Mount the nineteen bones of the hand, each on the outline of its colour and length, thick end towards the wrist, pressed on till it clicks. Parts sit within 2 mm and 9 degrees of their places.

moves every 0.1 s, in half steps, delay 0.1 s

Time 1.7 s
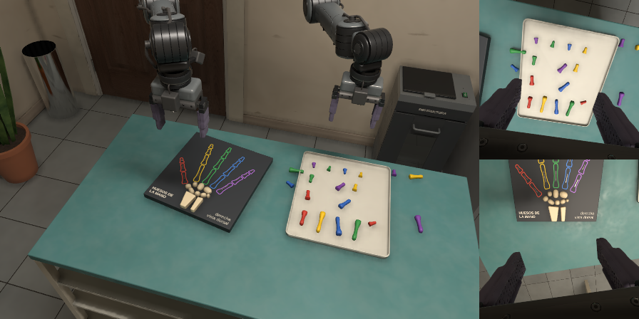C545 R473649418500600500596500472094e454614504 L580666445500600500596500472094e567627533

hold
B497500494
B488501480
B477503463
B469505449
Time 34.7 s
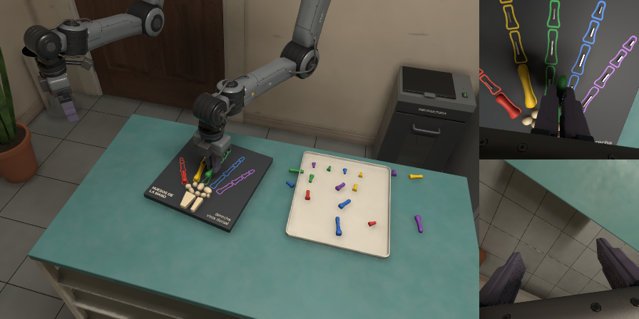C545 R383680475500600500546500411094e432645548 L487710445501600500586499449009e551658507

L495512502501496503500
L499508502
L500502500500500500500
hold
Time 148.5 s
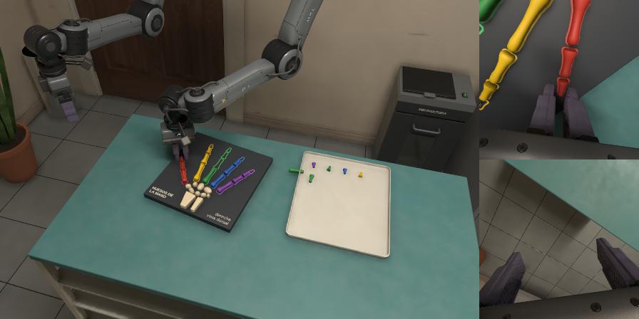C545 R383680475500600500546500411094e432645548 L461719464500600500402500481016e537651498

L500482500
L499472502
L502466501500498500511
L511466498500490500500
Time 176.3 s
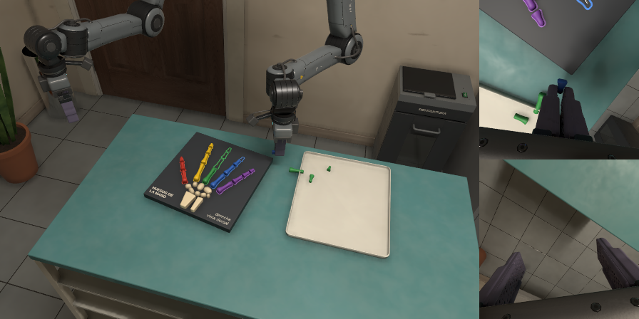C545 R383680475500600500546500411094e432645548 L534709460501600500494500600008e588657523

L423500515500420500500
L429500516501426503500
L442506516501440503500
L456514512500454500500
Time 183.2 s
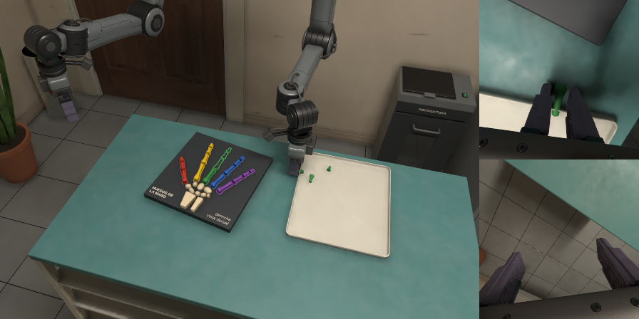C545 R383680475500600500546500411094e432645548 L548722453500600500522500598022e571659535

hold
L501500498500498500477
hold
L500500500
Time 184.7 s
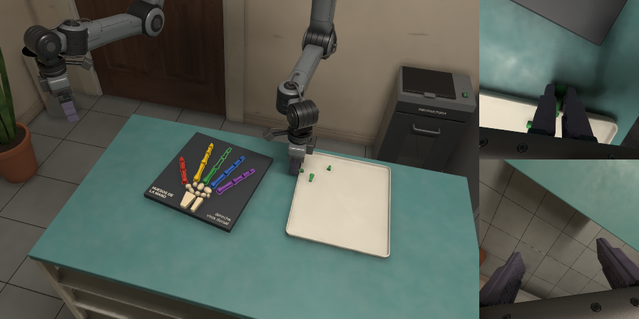C545 R383680475500600500546500411094e432645548 L548721453500600500521500598014e571659535

L500490500
L500490500
hold
hold
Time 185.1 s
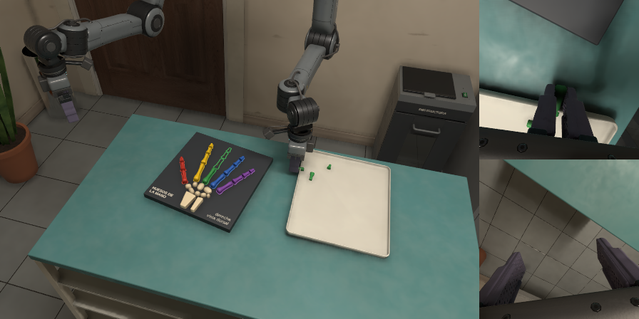C545 R383680475500600500546500411094e432645548 L548719453500600500521500598014e573659535

L501498498
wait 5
L501498498
hold
hold
hold
L501502498
L501506498
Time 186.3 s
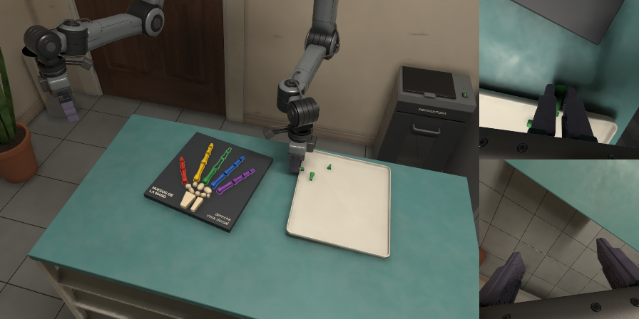C545 R383680475500600500546500411094e432645548 L548719453500600500521500598014e573659535

L500508500
L500510500
L500510500
L500506500
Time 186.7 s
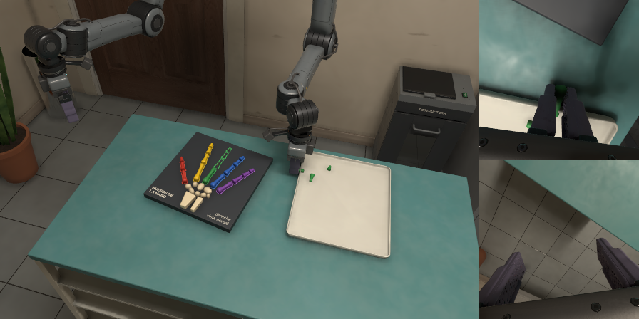C545 R383680475500600500546500411094e432645548 L548721452500600500521500598014e572659535

hold
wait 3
B501500502
L497500501499502502500 B501500503
L496500501 B501500503
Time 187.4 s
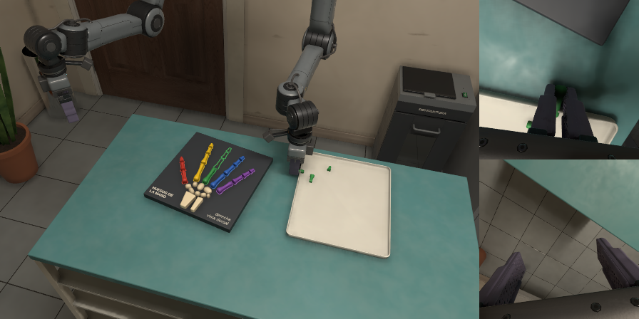C545 R383680475500600500546500411094e432645548 L548722453500600500521500598014e571659535

L496498501500502500500 B502499504
L494498500 B502499505
L492498499500502500500 B503500506
L493498502500504500500 B503500507
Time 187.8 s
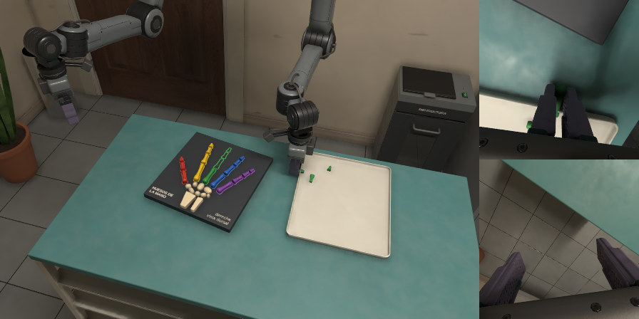C545 R383680472500600500547500412094e431645546 L548722452500600500521500598014e570659536

L494498500500504500500 B503499508
L491500501500504500500 B503499509
L489500502500504500500 B504499510
L489498502500506500500 B504499511
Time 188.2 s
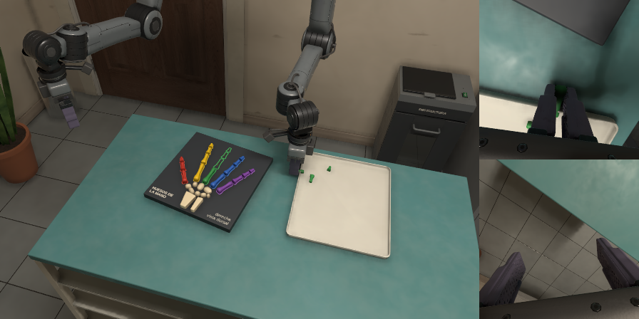C545 R385680468500600500549500413094e431645543 L548722452500600500521500598014e570659536

L489498500500506500500 B505499511
L487498502500506500500 B505499512
L485498501500506500500 B505499513
L487498502500506500500 B505499514
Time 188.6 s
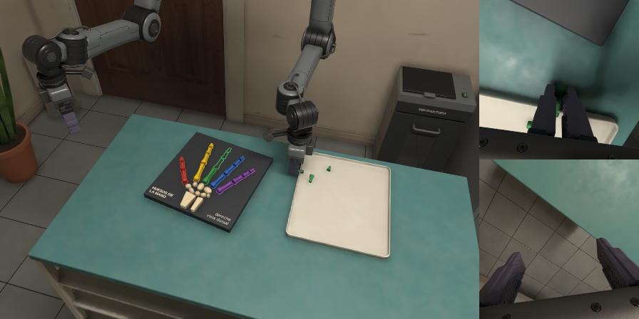C545 R387680462500600500552500415094e430645539 L548722452500600500522500598014e570659536

L487500502500506500500 B506499515
L485500501500508500500 B506499516
L483498500500508500500 B506499516
L484498503500506500500 B507498517
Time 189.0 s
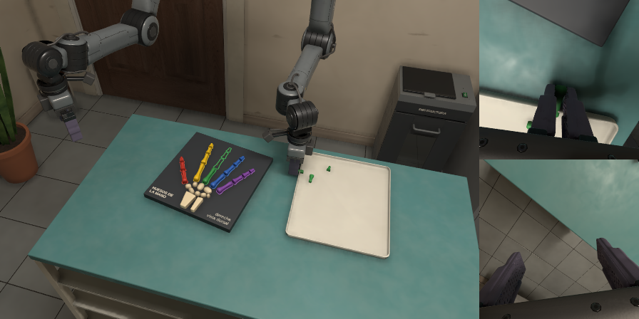C545 R390680454500600500556500417094e430645533 L548722452500600500522500598014e570659536

L482500502500508500500 B507498517
L480500502500508500500 B507498518
L482498504500508500500 B507499519
L482498504500508500500 B508499520
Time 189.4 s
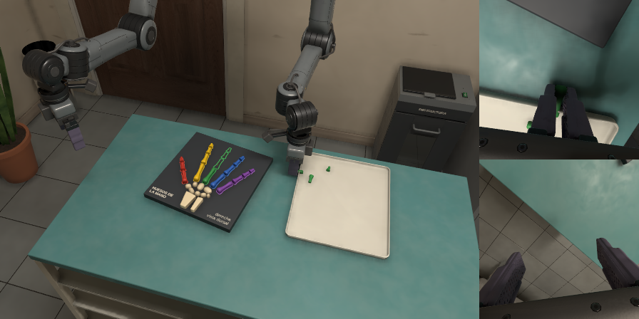C545 R393680445500600500560500420094e429645526 L548722452500600500522500598014e570659535

L482498504500508500500 B508498520
L478498503500508500500 B508498520
L478500503500510500500 B508498521
L480500504500510500500 B509498522
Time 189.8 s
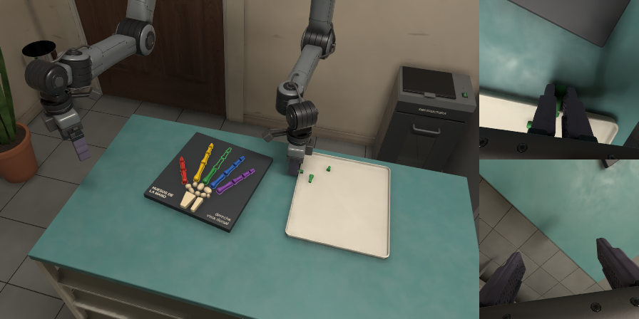C545 R399680435500600500565500424094e429645517 L547722452500600500522500598014e570659536

L480498504500510500500 B509498522
L476498502500510500500 B509499522
L478498503500510500500 B509499523
L478498503500510500500 B509498523
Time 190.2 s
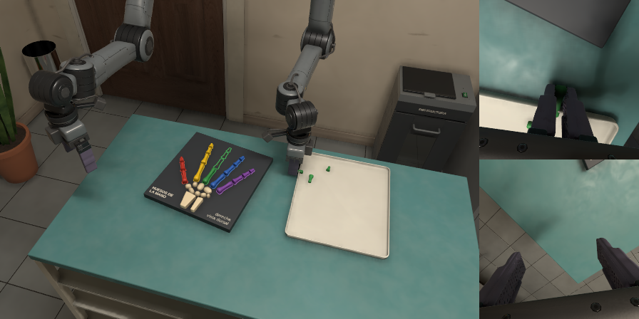C545 R405680424500600500570500429094e430645509 L547722452500600500522500597014e570659536

L476498502500510500500 B509498523
L475500504500510500500 B509498524
L477500505500510500500 B510498524
L477498505500510500500 B510498524
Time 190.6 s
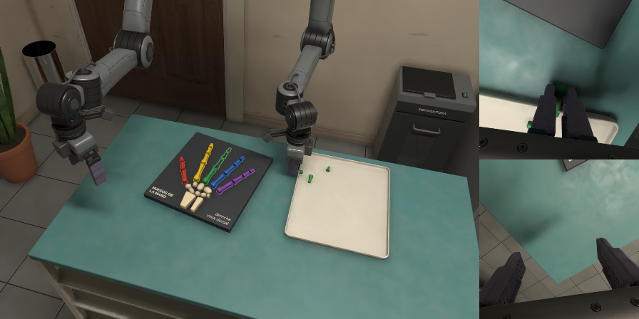C545 R413680413500600500575500434094e431645499 L547722452500600500522500597014e570659536

L476498502500510500500 B509498524
L476498502500510500500 B509498525
L475498504500510500500 B510498525
L475498504500510500500 B510498524
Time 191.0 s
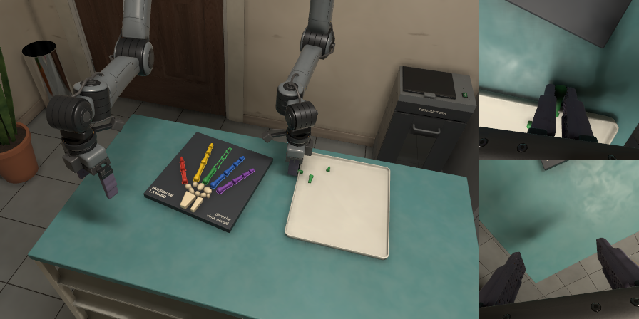C545 R422680402500600500580500440094e434645490 L547722452500600500522500597014e569659536

L475498504500510500500 B510498524
L477500505500510500500 B510498525
L475500504500510500500 B509498525
L475498504500510500500 B509498524
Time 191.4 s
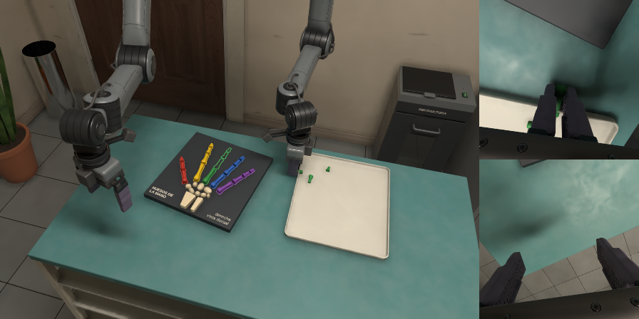C545 R431680392500600500584500446094e437645480 L547722452500600500522500597014e569659536

L477498505500510500500 B510498524
L475498504500510500500 B510498524
L476498502500510500500 B509498524
L477500505500510500500 B509498524
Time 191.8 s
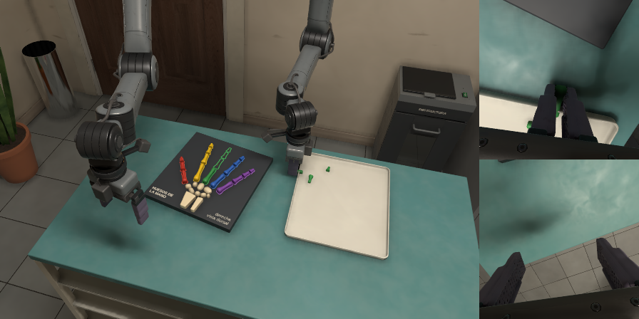C545 R442680383500600500588500453094e440645471 L547722452500600500522500597014e569659536

L477500505500510500500 B509498523
L477498505500510500500 B509498523
L478498503501510503500 B509499523
L478498503502510501500 B509499522
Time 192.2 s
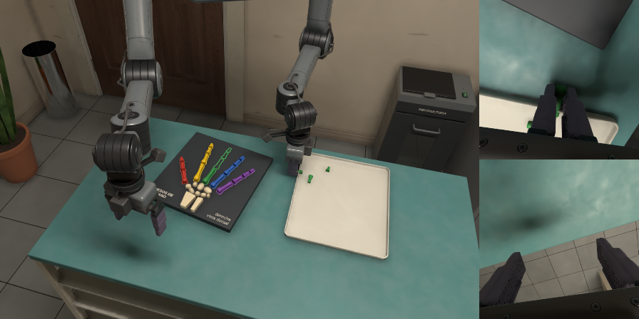C545 R452680374500600500591500460094e444645462 L547722452500600499523500597014e568659536

L480500504500508500500 B509498521
L480500504500508500500 B509498521
L477500505500510500500 B508498521
L482498504500508500500 B508498521
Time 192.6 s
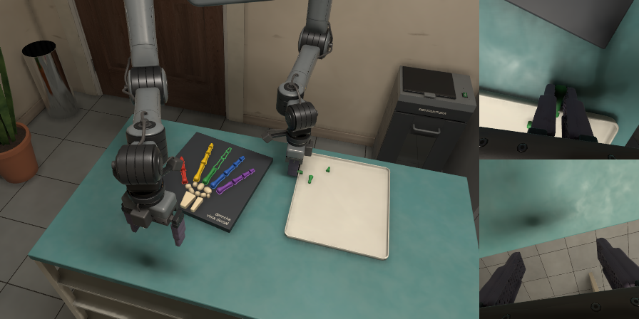C545 R463680367500600500594500466094e449645454 L547722452500600500523500597014e568659536

L480498504500508500500 B508498520
L480498502500508500500 B507499519
L482498502500508500500 B507499518
L483500505500508500500 B507499518
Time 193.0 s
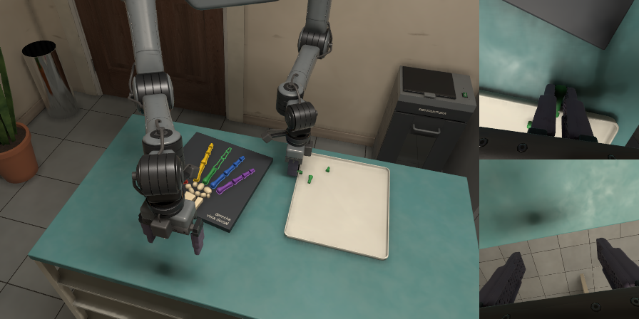C545 R472680362500600500596500472094e453645448 L547722452500600500523500597014e568659536

L482500502500508500500 B507498518
L482498502500506500500 B507498517
L482498502500506500500 B506499516
L485498501500506500500 B506499515
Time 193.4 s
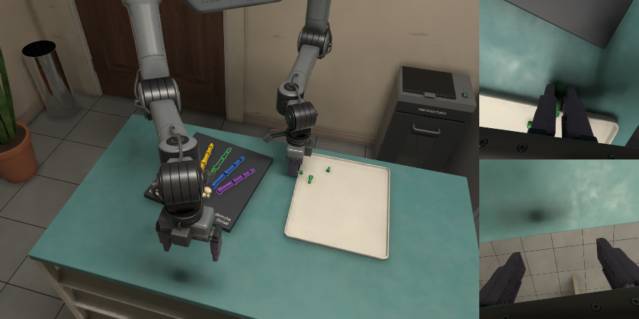C545 R482680357500600500597500477094e457645442 L547722452500600500523500597014e567659537

L488500504500506500500 B506499514
L487500502500506500500 B505499513
L487498502500506500500 B505499513
L489498502500506500500 B505499512
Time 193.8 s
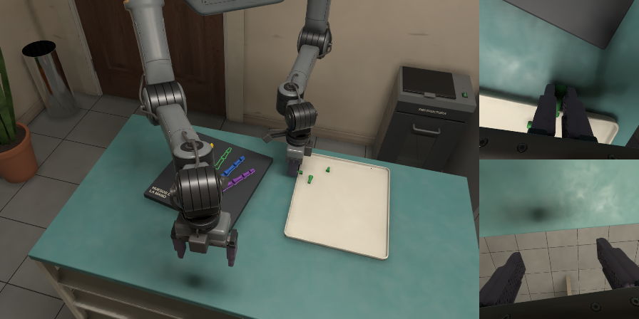C545 R489680354500600500598500482094e461645438 L547722452500600500523500597014e567659537

L489498502500504500500 B504499511
L491498501500504500500 B504499510
L490500503500504500500 B504499510
L491500501500504500500 B503499509
